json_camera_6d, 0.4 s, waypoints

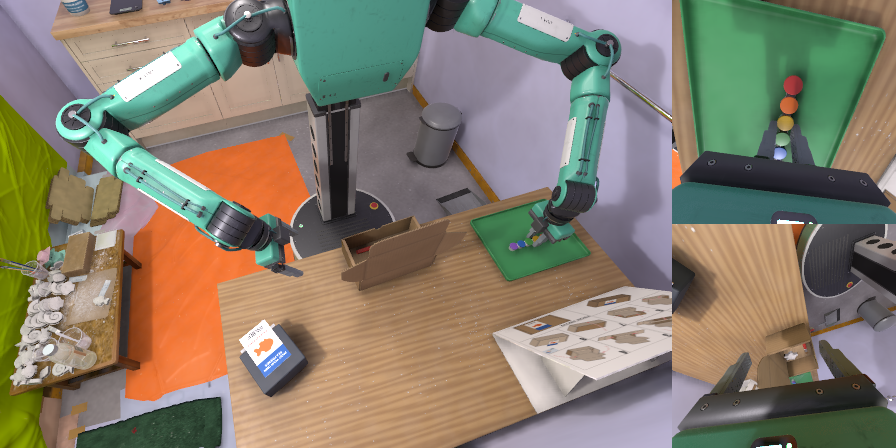R -102 71 807, 50 34 80, -17 -87 47, 100. L 600 45 984, 4 55 84, 29 80 -53, 20. Base. Camera 896, -3 -54 -84
{"right": {"position": [-0.102, 0.071, 0.807], "rotation": [-0.850, 0.369, 0.375, -0.169, -0.866, 0.471], "gripper": 0.100}, "left": {"position": [0.600, 0.045, 0.984], "rotation": [0.956, -0.266, 0.123, 0.289, 0.795, -0.533], "gripper": 0.020}, "base": [0.000, 0.000, 0.000]}

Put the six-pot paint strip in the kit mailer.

{"right": {"position": [-0.102, 0.070, 0.807], "rotation": [-0.851, 0.365, 0.377, -0.164, -0.867, 0.470], "gripper": 0.100}, "left": {"position": [0.573, 0.014, 0.939], "rotation": [0.952, -0.275, 0.132, 0.303, 0.794, -0.528], "gripper": 0.014}, "base": [0.000, 0.000, 0.000]}
